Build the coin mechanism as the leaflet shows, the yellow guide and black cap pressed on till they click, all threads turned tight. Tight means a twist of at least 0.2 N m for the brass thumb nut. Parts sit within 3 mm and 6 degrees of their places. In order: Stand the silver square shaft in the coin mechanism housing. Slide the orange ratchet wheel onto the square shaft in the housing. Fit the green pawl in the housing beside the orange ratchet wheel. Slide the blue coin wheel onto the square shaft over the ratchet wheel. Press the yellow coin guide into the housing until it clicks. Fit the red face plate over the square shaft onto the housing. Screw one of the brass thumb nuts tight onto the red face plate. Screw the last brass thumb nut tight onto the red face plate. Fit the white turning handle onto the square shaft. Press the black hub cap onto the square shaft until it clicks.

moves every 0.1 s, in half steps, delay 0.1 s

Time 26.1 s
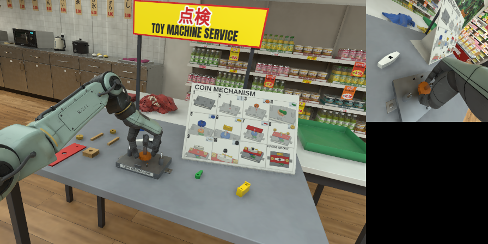C521 R477594414500600500594500535023t519527649i520584650m508554576r486551567e426554318

R500510500
R500508500
hold
hold
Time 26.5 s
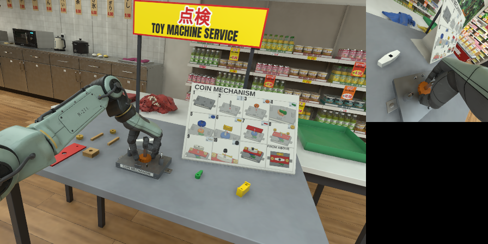C521 R477595414500600501594500535023t519527649i520584650m508554576r486551567e426554317

R500500500t501507499i501493499r500501500
Rt500502500i500498500r500501500
Rt500499500i500501500r500499500
Rr500499500
R500500500t500499500i500501500
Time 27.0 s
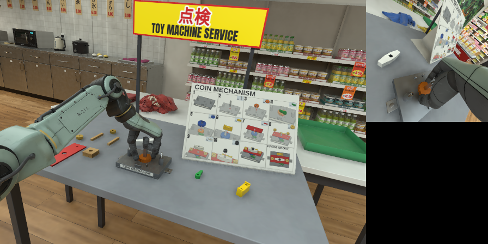C521 R477595413500600501594500535026t519525649i520585650m508554576r486550567e426554317

Rt500499500i500501500
Rt500497500i500503500
Rt500496500i500504500
Rt500497500i500504500
